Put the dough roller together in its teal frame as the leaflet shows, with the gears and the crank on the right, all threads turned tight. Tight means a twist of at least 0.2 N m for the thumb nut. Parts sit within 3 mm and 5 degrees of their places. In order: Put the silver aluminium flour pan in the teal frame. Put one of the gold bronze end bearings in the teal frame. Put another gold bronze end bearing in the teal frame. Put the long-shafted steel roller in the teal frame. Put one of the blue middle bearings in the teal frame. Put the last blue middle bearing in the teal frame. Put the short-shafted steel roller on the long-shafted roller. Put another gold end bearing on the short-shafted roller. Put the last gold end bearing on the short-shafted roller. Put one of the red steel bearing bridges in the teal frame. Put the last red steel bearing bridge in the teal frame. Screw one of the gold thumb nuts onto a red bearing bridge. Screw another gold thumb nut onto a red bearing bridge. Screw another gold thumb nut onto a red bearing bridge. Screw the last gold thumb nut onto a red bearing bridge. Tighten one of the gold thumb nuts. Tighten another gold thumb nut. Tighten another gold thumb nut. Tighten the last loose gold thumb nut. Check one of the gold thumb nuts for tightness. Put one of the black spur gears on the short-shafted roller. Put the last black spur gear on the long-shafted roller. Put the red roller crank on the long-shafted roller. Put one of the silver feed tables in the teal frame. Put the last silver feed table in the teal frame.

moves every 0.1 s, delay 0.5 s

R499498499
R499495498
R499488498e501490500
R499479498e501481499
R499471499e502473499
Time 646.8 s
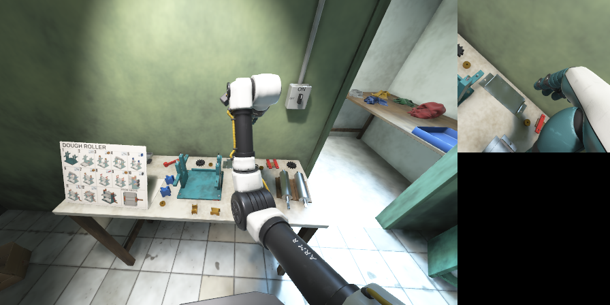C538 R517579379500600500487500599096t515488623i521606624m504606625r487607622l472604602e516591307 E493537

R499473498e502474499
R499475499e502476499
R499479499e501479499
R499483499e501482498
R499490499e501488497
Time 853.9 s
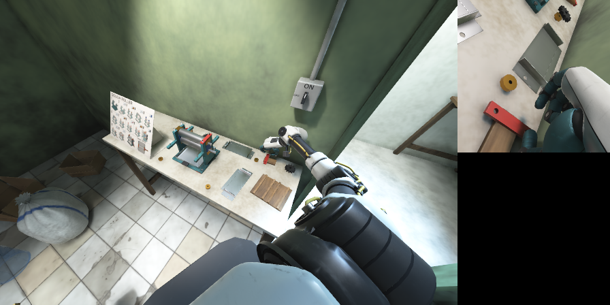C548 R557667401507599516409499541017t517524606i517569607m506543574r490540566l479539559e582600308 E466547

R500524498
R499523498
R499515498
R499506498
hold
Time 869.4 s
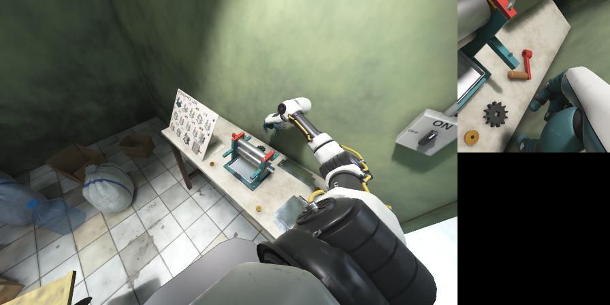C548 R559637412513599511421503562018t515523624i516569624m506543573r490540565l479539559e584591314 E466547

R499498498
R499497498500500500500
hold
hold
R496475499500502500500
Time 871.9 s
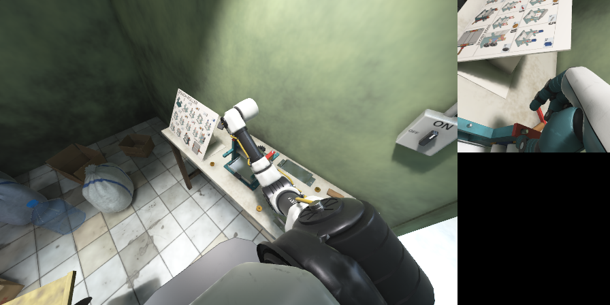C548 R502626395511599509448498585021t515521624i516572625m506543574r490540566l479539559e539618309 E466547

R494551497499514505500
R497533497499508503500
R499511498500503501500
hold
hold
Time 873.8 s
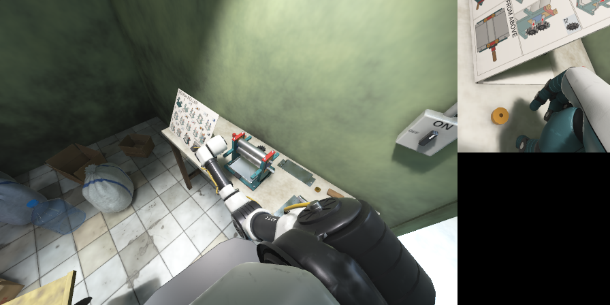C548 R482661389500600500488500599021t515521624i516572625m506543574r490540566l479539559e518626293 E466547

R500511498
hold
hold
R500498499
hold
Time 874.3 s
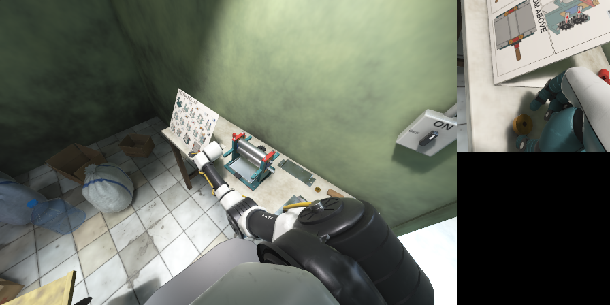C548 R476674391500600499485501599021t515521624i516572625m506543574r490540566l479539559e514624294 E466547

Rt500506500i499497500
hold
Ri500497500
Rt500504500i500496500
Rt500504500i500496500
Rt500504500i500496500
Rt500499500i500498500
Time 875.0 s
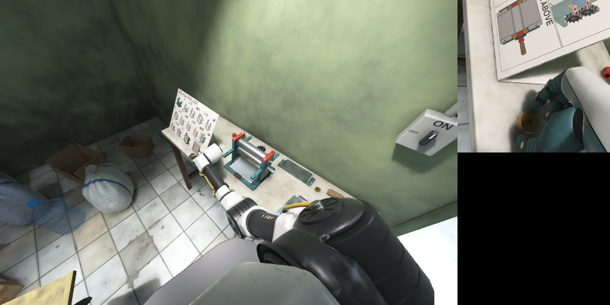C548 R476676391500600500485500599018t515524624i515571625m506543574r490540566l479539559e514624294 E466547

Rt500503499i500497499
Rt500508498i501493498m500500498r500501498l500500498
Rt501512497i502490497m500500497r500500497
Rm500500497l501500497
Ri501490498m500500497r500500497
Rm500500497r500500497l501501498
Rm500500497r500500497l501500498
Rm500500497r500500497l500500498
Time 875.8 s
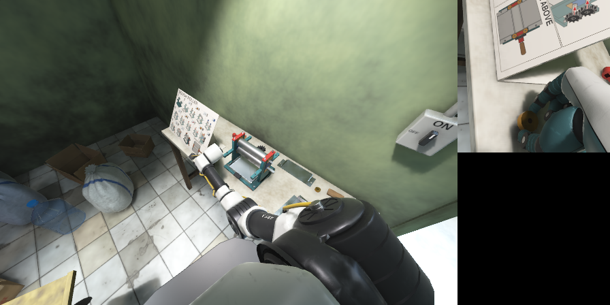C548 R476676391500600500485500599011t515528624i515566625m506543573r490540566l479539559e514624294 E466547

R500496499
R500488499m500500497r500501497l500500498
R500479499
R500474498
R502471499m500501498r499501499l500501499
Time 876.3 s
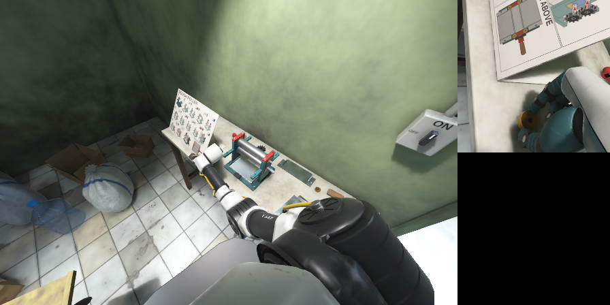C548 R476676391500600500485500599010t515530624i515566625m507543568r490540561l479540555e514624294 E466547

R506465500
R511458501500501500500
R516454501m500501499r500501499l500501499
R520451502500502500500
R523450503
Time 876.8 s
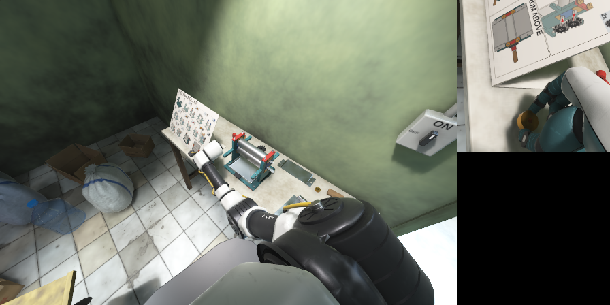C548 R477670391500600500485500599010t515530624i515566625m507543565r491541558l479540553e514625294 E466547

R525451504500502499500
R527452504
R528453504500502500500
R530455504
R531458504500502500500
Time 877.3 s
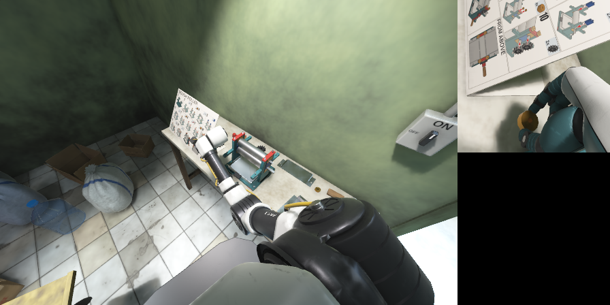C548 R483649392500600500487500599011t515530624i515566625m507545563r490542556l478541551e518624298 E466547

R531472503
R528487503
R518505502
R507516500500501500500
R500514498
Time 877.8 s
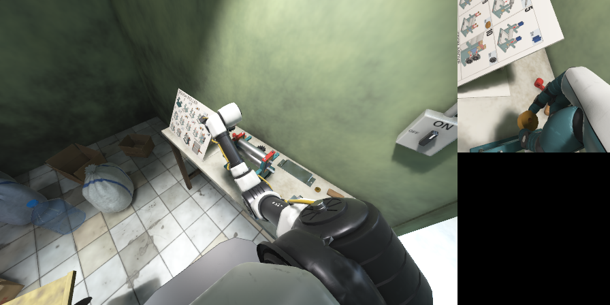C548 R497625395500600501490499599011t515530624i515566625m507545563r490542556l478542551e527619308 E466547

hold
hold
hold
hold
R500499499
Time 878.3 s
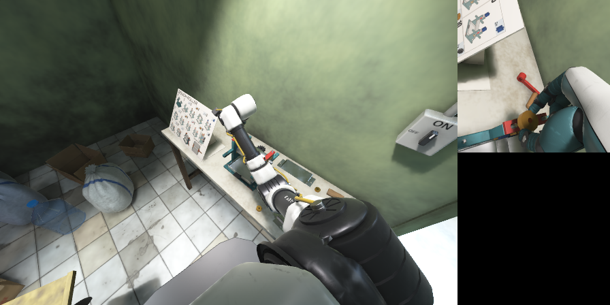C548 R508622397500600500491500600011t515530624i515566625m507545563r490542556l478542551e539617311 E466547

R499501499
R499502498500499500500
R499502498
R500501499
R500501499
R500501499
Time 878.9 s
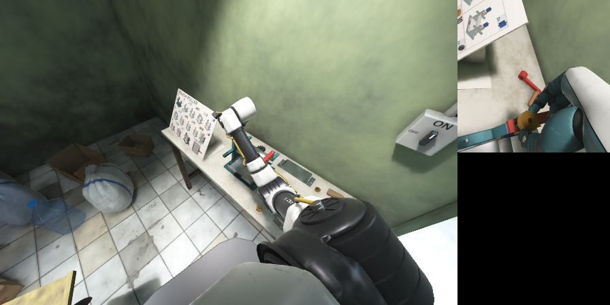C548 R508624397500600500492500600011t515530624i515566625m507545563r490542556l478542551e539617311 E466547

R500502498
R499503498
R499497499
hold
hold
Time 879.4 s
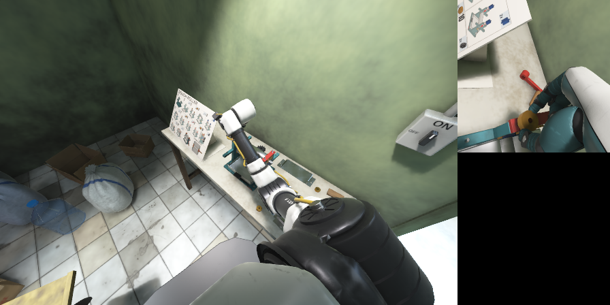C548 R508626397500600500491500600011t515530624i515566625m507545563r490542556l478542551e540618310 E466547

hold
R500498499
hold
hold
R499497498501500500500
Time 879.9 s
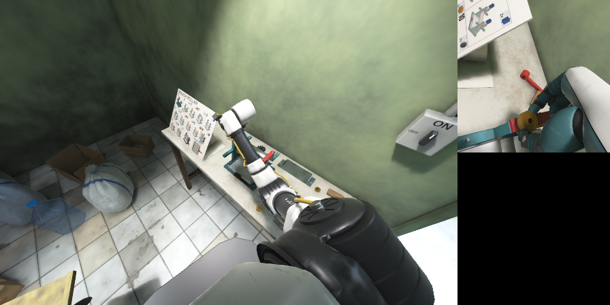C548 R508626397500600500491500600011t515529624i515566625m507545563r490542556l478542551e540618310 E466547

hold
R499499498
R499500498
hold
hold
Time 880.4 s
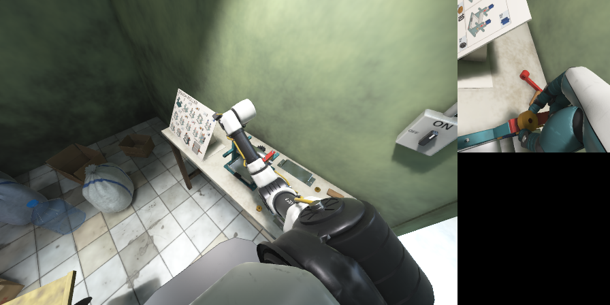C548 R508626397500600500491500600011t515529624i515566625m507545563r490542556l478542551e540618310 E466547

R499499498
R499499498
R499499498
R499499498
R500500499
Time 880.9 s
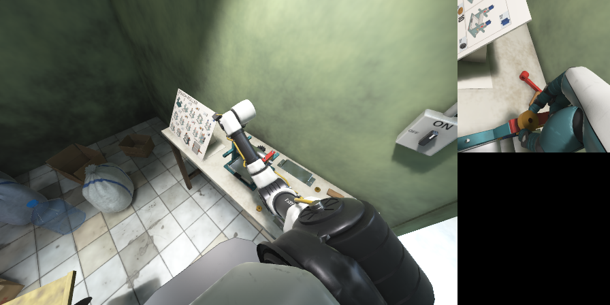C548 R508626397500600501491499600011t515529624i515566625m507545563r490542556l478542551e540618310 E466547

R500501499
R501502499
R500501499
hold
hold
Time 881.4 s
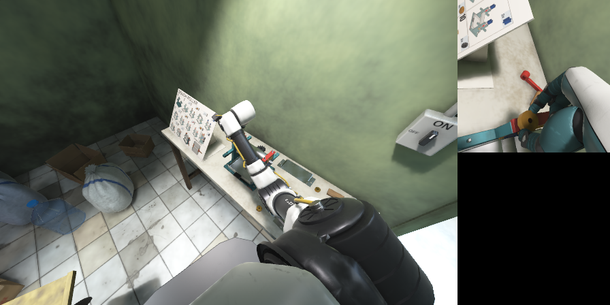C548 R508626397500600501491499600011t515529624i515566625m507545563r490542556l478542551e540619309 E466547

R499499500t501506499i501494499
R499499499499500500500t500501500i500499500
R498499495t500498500i500502500
R500500491t500496500i500504500
R508500487i500503500
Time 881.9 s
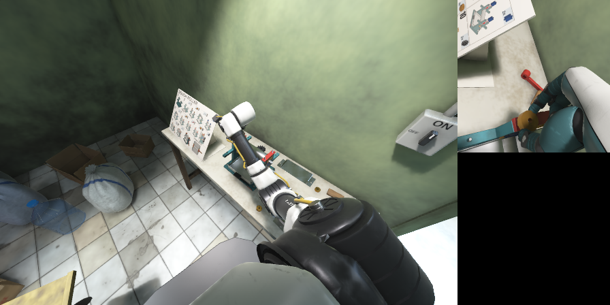C548 R508628397500600501491499600011t515529624i515566625m507545563r490542556l478542551e540619309 E466547

R516499484
R512499479
R500498477i501492499
R484498482i502492499
R474498492i502492499
R473498505i501497499
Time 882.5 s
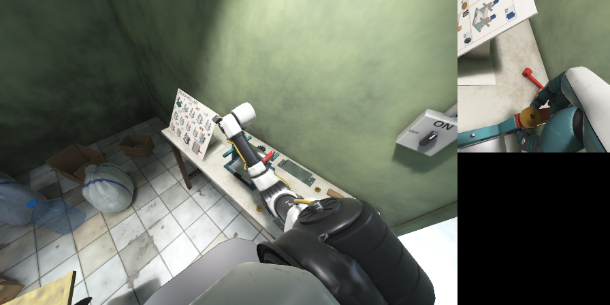C548 R509628394500600500491500600019t515526624i515574626m507545563r490542556l478542551e542620307 E466547

R483499517
R501500521t500499500i500502500m500499504r500500503l500499501
R516499517i500503501m500498507r500499504l501498505
R524498504i499504501m500498507r500499503
R526498491i498503501m500500505r500500502
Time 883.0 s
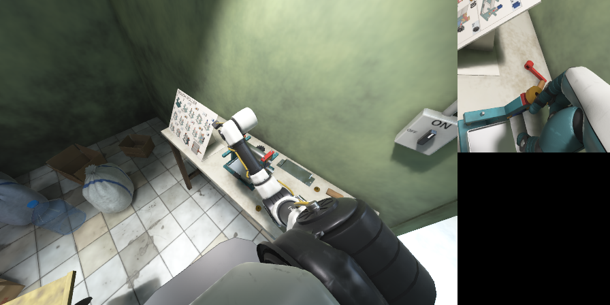C547 R507628387500600500491499600016t515524624i515566625m507545563r490542556l478542551e540623303 E466547

R515499479r500500502l500500502
R499498475i500494499l500500502
R483498482i500495499r500500502
R473499492i501495499
R474499507m500500501r500500502
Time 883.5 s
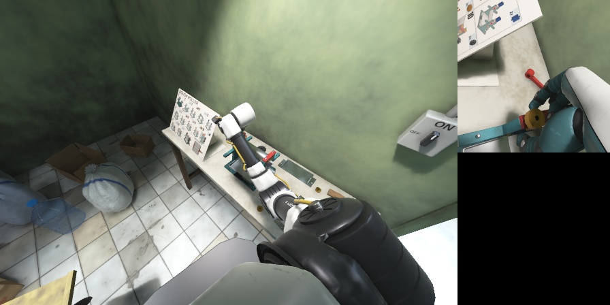C548 R509628394500600500490500600020t515524624i516574626m507543569r490541560l479540555e543620307 E466547

R484500518r500499501
R502499521i500502501r500499501
R516499516i500502501
R524498504i500502501
R526498491i499501500
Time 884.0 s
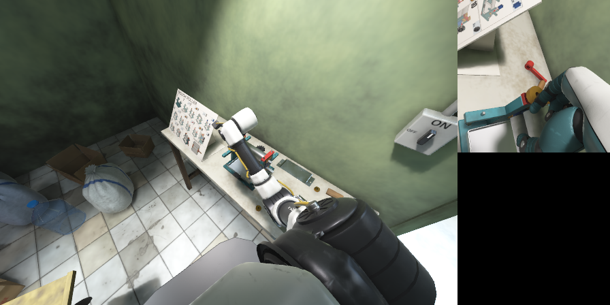C547 R507628387500600501491499600017t515523624i515567625m507544571r490541562l478540558e541623303 E466547

R515498479i499496499
R499498475i500494499
R483498482i500495499
R474499492500500500500
R474499506
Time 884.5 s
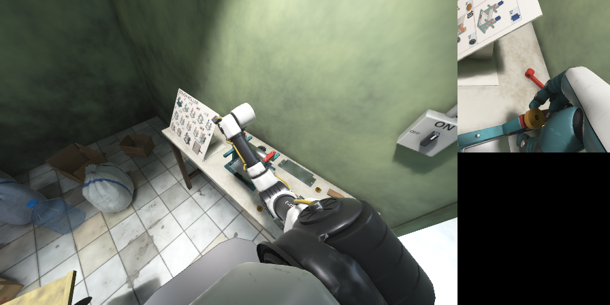C548 R509628394500600500490500600020t515523624i516574626m507544572r490540564l478540558e543620307 E466547

R484499518
R501499521i500503501
R516499517i500504501
R524499504
R526499491i498502500
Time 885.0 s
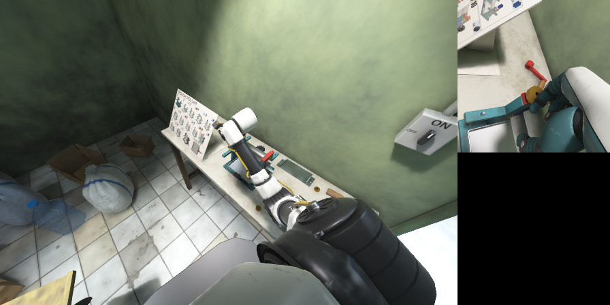C547 R507628387500600501491499600017t515523624i515567625m507544572r490540564l478540558e541623303 E466547

R515498479
R500498475i500494499
R483498482
R474499493i501496499r500500501
R474499507i501499500
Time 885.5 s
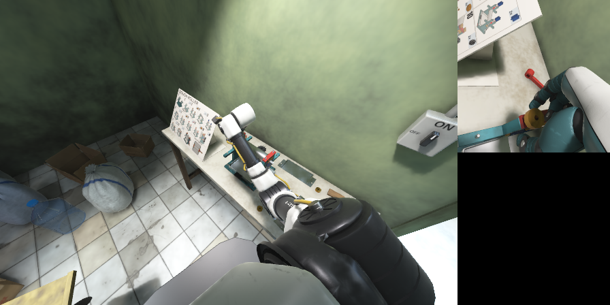C548 R509628394500600500491500600020t515523624i516574626m507544572r490540564l478540558e543620307 E466547

R484500518
R501500521i500503501
R516499516i499503501
R524498504
R526498491i498501500
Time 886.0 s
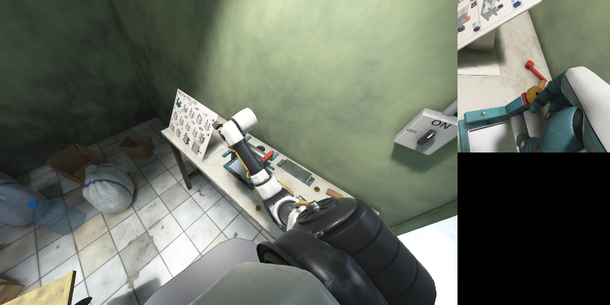C547 R507628387500600501491499600017t515523624i515567625m507544572r490540564l478540558e541623303 E466547

R514498479
R501498475i500495499
R494498483i501496499
Rm500500501l500500501
Ri501498500
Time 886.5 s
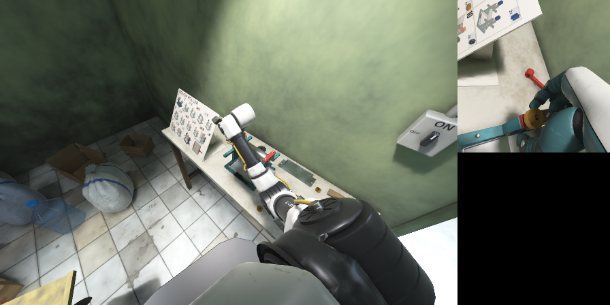C548 R509629394500600500491500600020t515523624i515574626m507544572r490540565l479540558e543620307 E466547

hold
hold
R488500498i500501501
R478500499i500502501
R476499507i500504501
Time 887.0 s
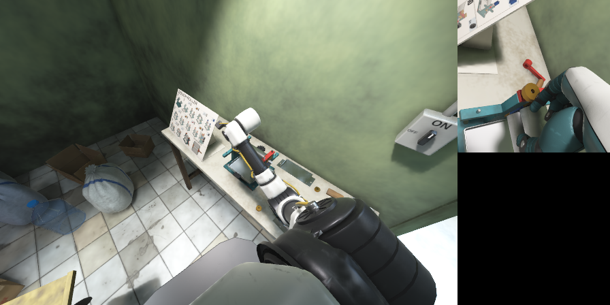C547 R511628387500600501491499600018t515523624i515569625m507544572r490540565l478540558e548622303 E466547

R483499517i500506501
R500500521i500507500
R515500518
R525499505i499505500
R526498492i498503500
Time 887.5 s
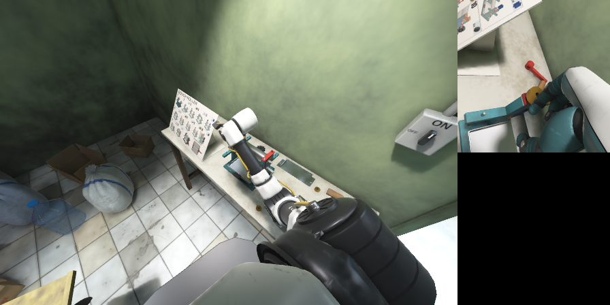C548 R507628387499600501491499600016t515523624i515565625m507544572r490540565l478540559e541623303 E466547

R514498480i499498500
R499497476i499496500
R483498482i500496500
R474498492i501494500
R473499506i501496500
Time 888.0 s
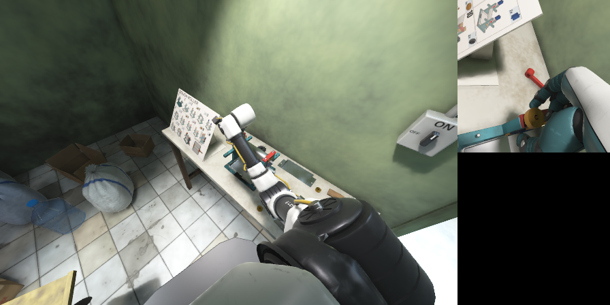C548 R509629394500600500491500600021t515523624i516575626m507544573r490540565l478540559e543620307 E466547

R482500518
R500501522
R516500519i500503500
R526498505i499504500
R528498491i498503500
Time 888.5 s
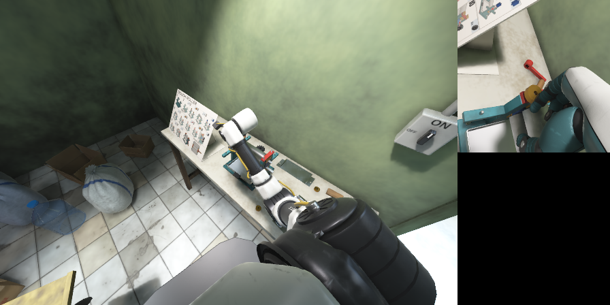C547 R507628387500600501492499600017t515523624i515568625m507544573r490540565l478540559e541623303 E466547

R515498479
R498498475i500496500
R482498482
R474499493
R476499510i501500500
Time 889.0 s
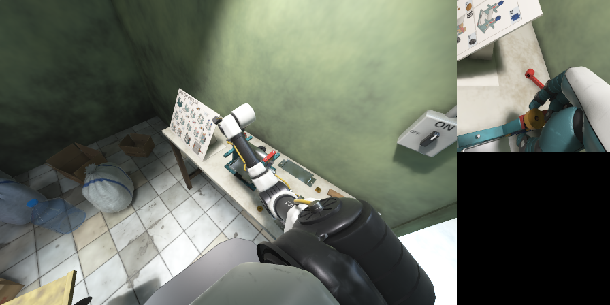C548 R509629394500600500491500600020t515523624i516574626m507544573r490540565l478540559e544620307 E466547

R487500522
R511500521i500505500
R531500514i499508501
R531499519i498510501
R521499528i496507501
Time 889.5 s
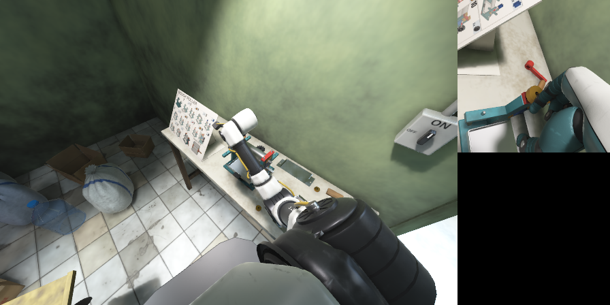C547 R507628387500600501491499600017t515523624i515567625m507544573r490540565l478540559e541623303 E466547

R490498520i498498500m499500501
R468497503i499497500r500500501
R469497481l501500501
R485497470t509505500m500500501
R514499478
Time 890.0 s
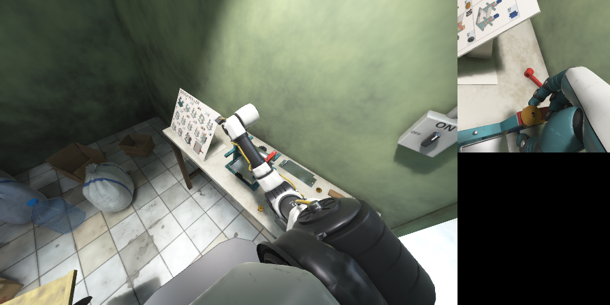C548 R513629396500600500490500600020t515523624i516574626m507544573r490540565l478540559e548619308 E466547

R533499495t501501500
R529499515
R511499526i500491499
R483497520
R465498502i500499500
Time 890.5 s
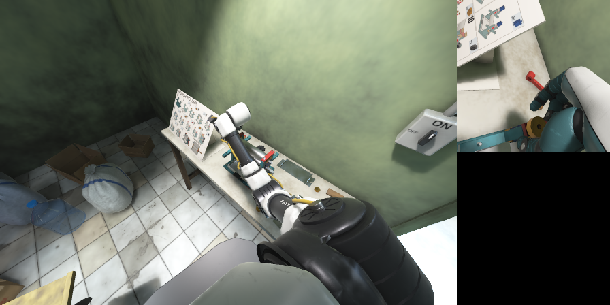C548 R504629395500600500491500600020t514522624i515572626m506543573r490540566l479539559e536620307 E466547

R470498482
R488498471t510507500
R516499478
R533499495t501501500
R529499515t499500500
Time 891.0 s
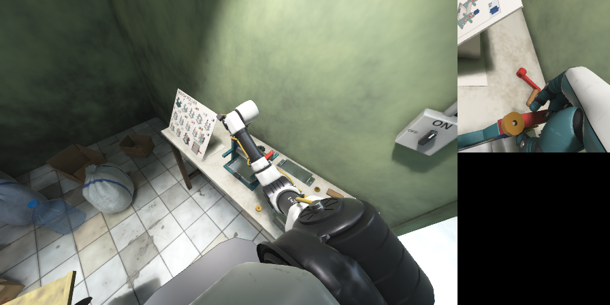C548 R510629401500600500491500600020t514522625i515570625m506544574r490540566l479540559e540617311 E466547

R512499524i500491499
R491497512
R481497493i500499500
R485497488
hold
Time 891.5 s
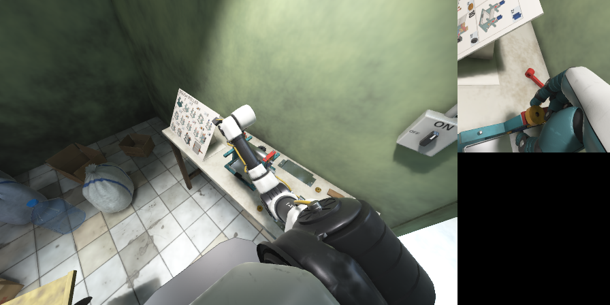C548 R510629394500600501491499600022t516524624i515578626m506544574r490540566l479540559e545620307 E466547

hold
hold
hold
R499498498
R498495497t500498500i500502500
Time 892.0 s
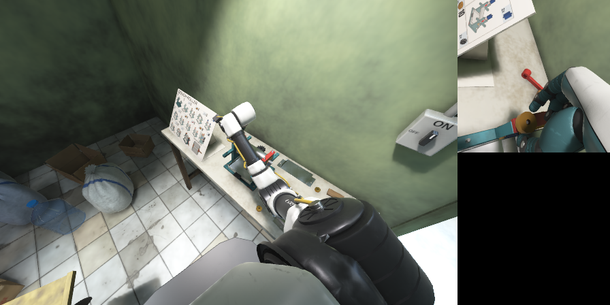C548 R508629397500600500491500600019t515523624i515570626m506544574r490540566l479540559e540619309 E466547

R499483492
R499471485
R499476472
R499490463
R499498472
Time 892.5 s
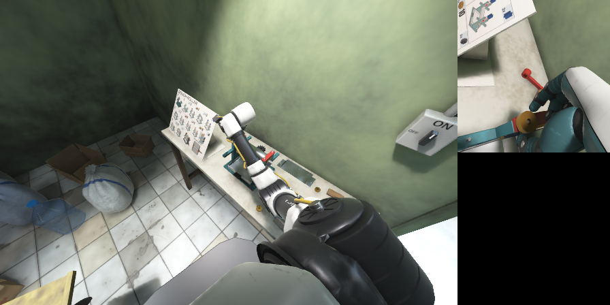C548 R508629397500600500491500600019t515523624i515570626m506544574r490540566l479540559e540619309 E466547

R499498488
hold
R499499500
hold
hold
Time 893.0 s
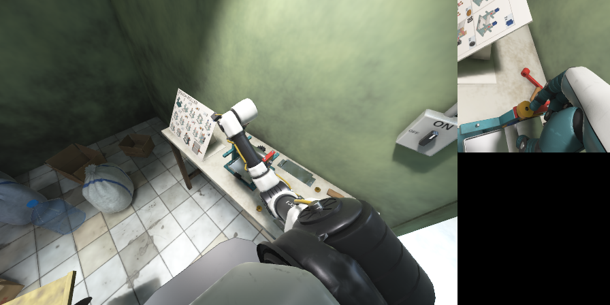C548 R508621387500600501491499600021t515521624i515572626m506544574r490540566l479540559e542620306 E466547

hold
R499498497
hold
hold
hold
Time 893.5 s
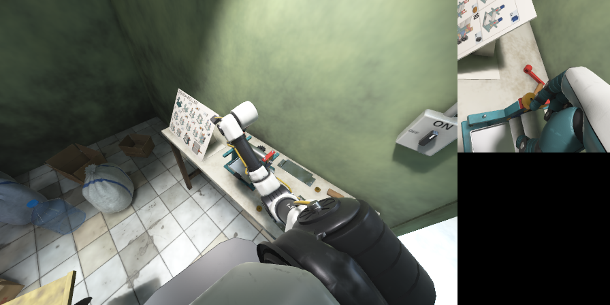C548 R508621385500600500491500600021t515521624i515572626m506544574r490540566l479540559e542621305 E466547

B503500500
B512502501
B522503503
B528504504
B528504503
R498500501 B522503502
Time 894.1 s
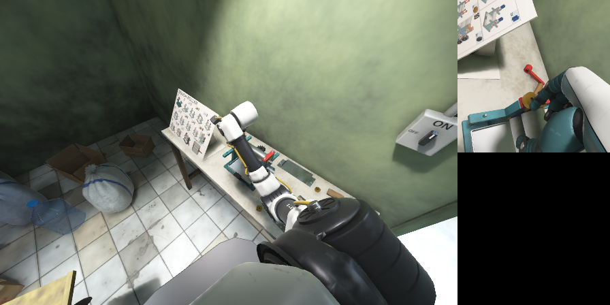C548 R508621384500600500491500600021t515521624i515572626m506544574r490540566l479540559e542621305 E466547

hold
hold
hold
hold
hold
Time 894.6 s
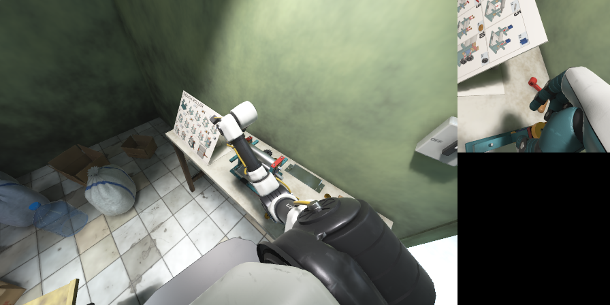C548 R508621384500600500491500600021t515521624i515572626m506544574r490540566l479540559e543621303 E466547

hold
hold
hold
hold
hold
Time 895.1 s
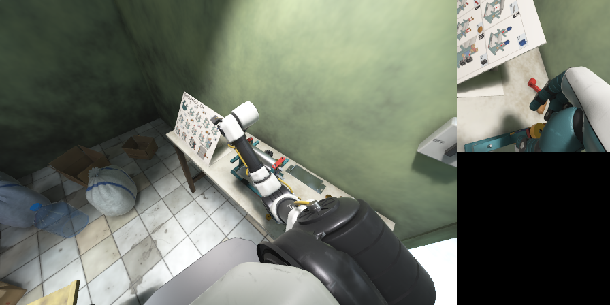C547 R508621385499600501491499600021t515521624i515572626m506544574r490540566l479540559e541622306 E466547

hold
R498483502501496493500
R497470507501491487500
R502469517501489484500
R512481525500488484500
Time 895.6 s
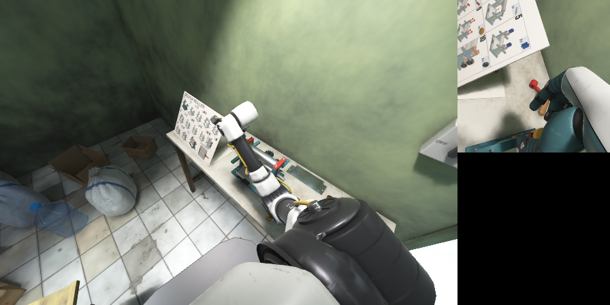C548 R508621384500600500491500600021t515521624i515572626m506544574r490540566l479540559e542621305 E466547

R527499526499487486500
R539515522497485489500
R546525515496484495500
R547528510496483500500
R546529505496482505500
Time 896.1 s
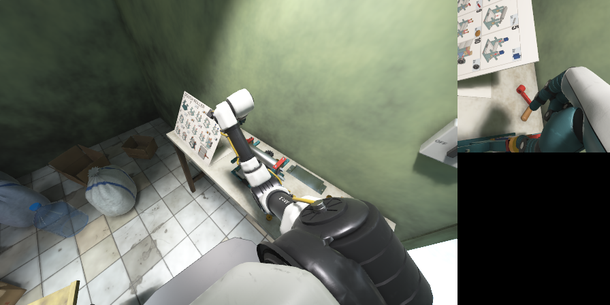C548 R509612389517599502479501598021t515521624i515572626m506544574r490540566l479540559e534617311 E466547

R544529501495482508500
R544530499495483510500
R544531498496485510500
R544532496497487511500
R545534495498488510500
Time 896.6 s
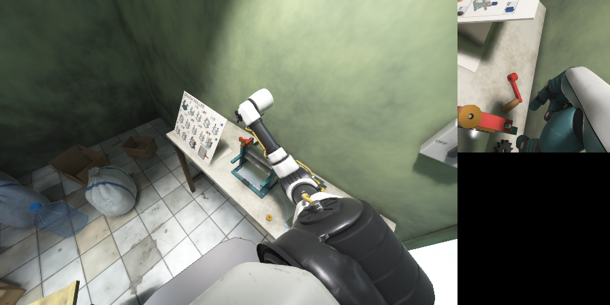C548 R530622399528596503453510588021t515521624i515572626m506544574r490540566l479540559e557610315 E466547

R544535495499491509500
R543537495499493507500
R538542494499494506500
R529543494499495505500
R515529495
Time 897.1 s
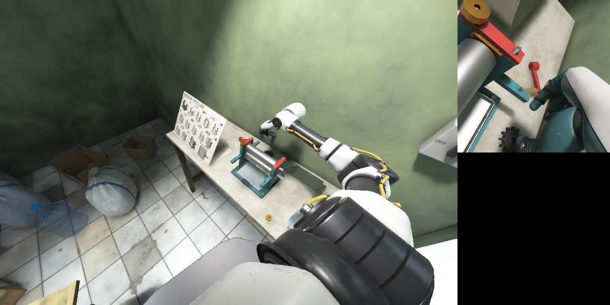C548 R553639399511599501429507571022t515521624i515572626m506544574r490540566l479540559e592587308 E466547

hold
R499499498500499499500
hold
R499498498
hold
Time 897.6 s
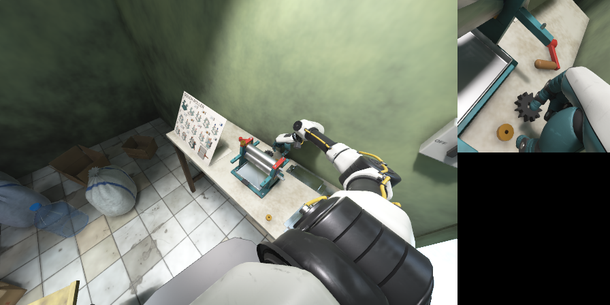C548 R572660397500600500422500562022t515521624i515572626m506544574r490540566l479540559e593588307 E466547

R499504499
R499516499500499499500
R498524499
R498523499500499500500
R499520499
R499519498
